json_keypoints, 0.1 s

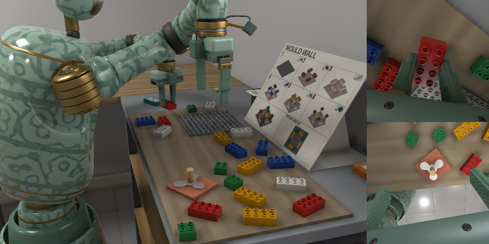R 401 -414 238, 0 0 -100, 0 -100 0, 110. L 460 95 65, -1 0 -100, 97 25 -1, 31. Base. Camera 64 -1149 459, 32 88 -34, 93 -35 -3
{"right": {"points": [401.4, -414.3, 358.5, 401.3, -349.4, 238.4, 401.3, -479.4, 238.5]}, "left": {"points": [460.8, 95.5, 184.5, 484.2, 101.6, 64.2, 434.8, 88.8, 64.8]}, "base": [0.0, 0.0, 0.000]}

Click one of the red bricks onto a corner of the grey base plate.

{"right": {"points": [401.6, -414.6, 358.2, 401.6, -349.6, 238.2, 401.5, -479.6, 238.1]}, "left": {"points": [483.2, 58.8, 186.1, 492.8, 59.0, 66.1, 472.9, 56.9, 66.2]}, "base": [-0.2, 0.0, 0.000]}
